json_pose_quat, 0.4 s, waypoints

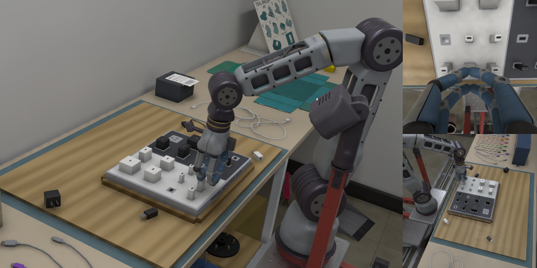R 573 171 92, 4 1 -100, 1 -100 0, 0, tips 18 -8 145, 18 5 144, -18 6 145, -18 -6 145. Base. Camera 108 1214 789, 39 -81 -45, -87 -48 11
{"arm": {"position": [0.573, 0.171, 0.092], "rotation": [0.003, -1.000, -0.005, -0.021], "gripper": 0.000, "thumb": [0.018, -0.008, 0.145], "index": [0.018, 0.005, 0.144], "middle": [-0.018, 0.006, 0.145], "ring": [-0.018, -0.006, 0.145]}, "base": [0.000, 0.000, 0.000]}

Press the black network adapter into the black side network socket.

{"arm": {"position": [0.577, 0.174, 0.105], "rotation": [0.002, -0.991, -0.135, -0.007], "gripper": 0.003, "thumb": [0.018, -0.010, 0.147], "index": [0.018, 0.009, 0.147], "middle": [-0.018, 0.010, 0.146], "ring": [-0.018, -0.010, 0.147]}}
